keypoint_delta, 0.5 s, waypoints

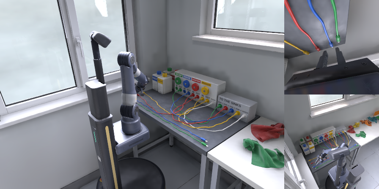R -111 745 1635, -39 74 55, -81 0 -59, 28. Base. Camera 812, -3 42 91, 100 6 0

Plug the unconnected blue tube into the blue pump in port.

R474547537502500499502500500 B500500500
